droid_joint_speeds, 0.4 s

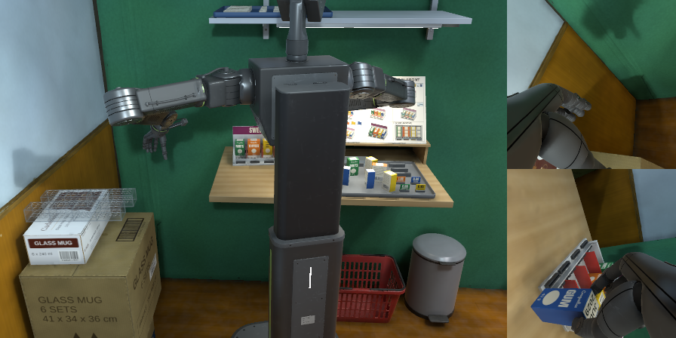R joints 57 59 -81 109 64 -31 -40, 510 -167 147, 50 -6 -87, 12 99 0, 15, tips 13 21 104, 13 58 105, 5 38 53, -8 34 48, -18 35 43. L joints 94 109 -121 134 32 -54 72, 342 429 181, 0 0 -100, -90 -43 0, 81, tips 13 10 103, 18 -89 104, 3 -90 105, -11 -90 102, -24 -88 86. Torso joints 840. Base. Camera -1270 405 802, 90 -19 -40, -20 -98 0

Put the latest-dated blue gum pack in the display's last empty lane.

[0.04, -0.56, 0.02, -0.53, -0.12, -0.09, 0.10, 1.00, 0.000, 0.000, 0.000, 0.000, 0.000, 0.000, 0.000, 0.000, 0.000, 0.000, 0.000, 0.000, 0.000, 0.000, 0.000, 0.00, 0.00, 0.00, 0.01, 0.00, 0.00, 0.00, 0.00, 0.000, 0.000, 0.000, 0.000, 0.000, 0.000, 0.000, 0.000, 0.000, 0.000, 0.000, 0.000, 0.000, 0.000, 0.000, 0.000, 0.000, 0.000, 0.000]
